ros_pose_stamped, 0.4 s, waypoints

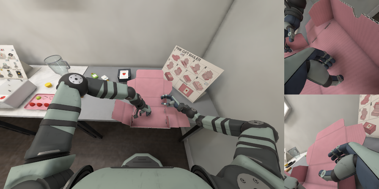R 513 -147 891, 4 99 -13, 100 -4 7, 40, tips 13 13 104, 18 65 105, 4 66 105, -11 66 102. L 433 -13 820, -4 24 -97, -16 96 25, 35, tips 12 -16 104, 18 -63 105, 3 -64 105, -10 -64 103. Base. Head 0 52. Camera 127 0 1453, 61 0 -79, 0 -100 0
right_pose: {position: {x: 0.5128, y: -0.1474, z: 0.8906}, orientation: {x: -0.525, y: -0.536, z: -0.492, w: 0.441}}
right_gripper: {position: 0.0396}
right_thumb: {thumb_x: 0.0131, thumb_y: 0.0133, thumb_z: 0.1045}
right_index: {index_x: 0.0177, index_y: 0.0654, index_z: 0.1053}
right_middle: {middle_x: 0.0035, middle_y: 0.0656, middle_z: 0.1051}
right_ring: {ring_x: -0.0108, ring_y: 0.0660, ring_z: 0.1021}
left_pose: {position: {x: 0.4332, y: -0.0133, z: 0.8203}, orientation: {x: 0.083, y: -0.989, z: -0.123, w: 0.008}}
left_gripper: {position: 0.0353}
left_thumb: {thumb_x: 0.0122, thumb_y: -0.0156, thumb_z: 0.1043}
left_index: {index_x: 0.0176, index_y: -0.0634, index_z: 0.1049}
left_middle: {middle_x: 0.0030, middle_y: -0.0636, middle_z: 0.1050}
left_ring: {ring_x: -0.0101, ring_y: -0.0639, ring_z: 0.1026}
base: {forward: 0.0000, left: 0.0000, turn_left: 0.000}
head: {pan: 0.000, tilt: 0.908}

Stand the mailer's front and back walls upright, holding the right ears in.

right_pose: {position: {x: 0.4756, y: -0.1464, z: 0.9039}, orientation: {x: -0.532, y: -0.530, z: -0.485, w: 0.448}}
right_gripper: {position: 0.0401}
right_thumb: {thumb_x: 0.0128, thumb_y: 0.0131, thumb_z: 0.1045}
right_index: {index_x: 0.0177, index_y: 0.0658, index_z: 0.1053}
right_middle: {middle_x: 0.0035, middle_y: 0.0659, middle_z: 0.1051}
right_ring: {ring_x: -0.0108, ring_y: 0.0657, ring_z: 0.1021}
left_pose: {position: {x: 0.4316, y: -0.0126, z: 0.8125}, orientation: {x: 0.083, y: -0.988, z: -0.132, w: 0.009}}
left_gripper: {position: 0.0464}
left_thumb: {thumb_x: 0.0122, thumb_y: -0.0158, thumb_z: 0.1047}
left_index: {index_x: 0.0187, index_y: -0.0851, index_z: 0.1043}
left_middle: {middle_x: 0.0034, middle_y: -0.0638, middle_z: 0.1057}
left_ring: {ring_x: -0.0101, ring_y: -0.0637, ring_z: 0.1026}
